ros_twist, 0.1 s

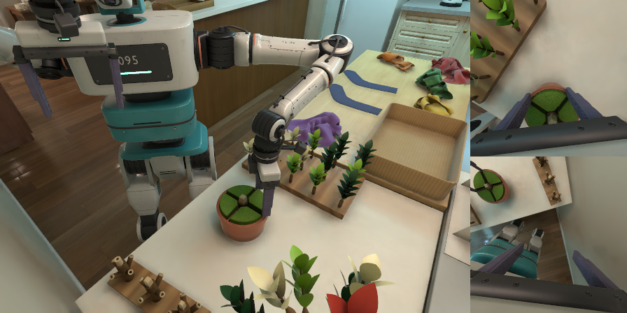R 285 -75 428, -9 -17 -98, 36 -92 12, 128. L 326 325 109, 0 0 -100, 100 1 0, 91. Base. Camera 808 201 694, -76 7 -65, 11 99 -2

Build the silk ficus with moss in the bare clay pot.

right_twist: {linear: {x: 0.000, y: 0.000, z: 0.000}, angular: {x: 0.00, y: 0.00, z: 0.00}}
right_gripper: {position: 0.128}
left_twist: {linear: {x: -0.001, y: 0.001, z: -0.017}, angular: {x: 0.00, y: 0.00, z: 0.00}}
left_gripper: {position: 0.081}
cmd_vel: {linear: {x: 0.000, y: 0.000}, angular: {z: 0.00}}
